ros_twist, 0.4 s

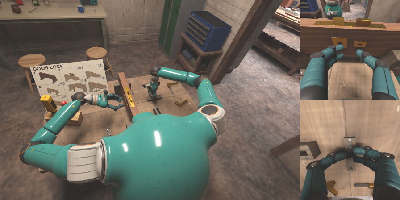R 500 -204 46, -1 0 -100, 100 0 -1, 14, tips 0 -17 130, 12 15 131, -12 14 131. L 410 56 149, -1 -91 -42, -100 1 0, 29, tips 0 24 145, 12 -23 146, -12 -23 146. Base. Camera -170 162 856, 58 -31 -75, -35 -93 11

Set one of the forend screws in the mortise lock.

right_twist: {linear: {x: -0.001, y: 0.002, z: -0.011}, angular: {x: 0.00, y: 0.00, z: 0.00}}
right_gripper: {position: 0.013}
right_thumb: {thumb_x: 0.000, thumb_y: 0.006, thumb_z: 0.003}
right_index: {index_x: 0.000, index_y: 0.005, index_z: 0.000}
right_middle: {middle_x: 0.000, middle_y: 0.005, middle_z: 0.000}
left_twist: {linear: {x: 0.000, y: 0.000, z: 0.000}, angular: {x: 0.00, y: 0.00, z: 0.00}}
left_gripper: {position: 0.030}
left_thumb: {thumb_x: 0.000, thumb_y: 0.000, thumb_z: 0.000}
left_index: {index_x: 0.000, index_y: 0.000, index_z: 0.000}
left_middle: {middle_x: 0.000, middle_y: 0.000, middle_z: 0.000}
cmd_vel: {linear: {x: 0.000, y: 0.000}, angular: {z: 0.000}}
